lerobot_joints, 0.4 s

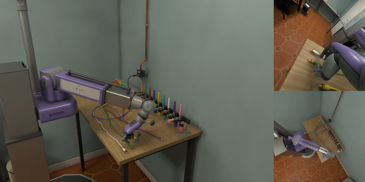R joints 50 81 127 -22 -109 141, 322 -452 31, 2 -1 -100, -97 24 -2, 6, tips 18 30 104, 18 66 105, 6 36 87, -9 32 78, -18 32 70. Torso joints 693. Base. Camera -190 -1332 742, 49 79 -36, 85 -53 0
{"j1.pos": 50.5, "j2.pos": 80.6, "j3.pos": 126.6, "j4.pos": -22.1, "j5.pos": -109.3, "j6.pos": 141.2, "grip.pos": 6, "thumb_x.pos": 17.7, "thumb_y.pos": 30.2, "thumb_z.pos": 104.0, "index_x.pos": 18.0, "index_y.pos": 65.8, "index_z.pos": 104.9, "middle_x.pos": 6.1, "middle_y.pos": 36.0, "middle_z.pos": 86.7, "ring_x.pos": -8.6, "ring_y.pos": 31.7, "ring_z.pos": 78.3, "little_x.pos": -18.2, "little_y.pos": 32.3, "little_z.pos": 70.3, "t1.pos": 693.5, "forward.pos": 0.0, "left.pos": 0.0, "turn_left.pos": 0.0}

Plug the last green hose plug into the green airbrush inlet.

{"j1.pos": 49.7, "j2.pos": 77.9, "j3.pos": 108.0, "j4.pos": -24.8, "j5.pos": -101.5, "j6.pos": 133.3, "grip.pos": 6, "thumb_x.pos": 17.7, "thumb_y.pos": 30.1, "thumb_z.pos": 104.0, "index_x.pos": 17.4, "index_y.pos": 65.5, "index_z.pos": 104.7, "middle_x.pos": 5.8, "middle_y.pos": 36.2, "middle_z.pos": 86.4, "ring_x.pos": -8.8, "ring_y.pos": 31.3, "ring_z.pos": 77.1, "little_x.pos": -17.8, "little_y.pos": 32.8, "little_z.pos": 70.5, "t1.pos": 693.5, "forward.pos": -0.1, "left.pos": 0.0, "turn_left.pos": 0.0}
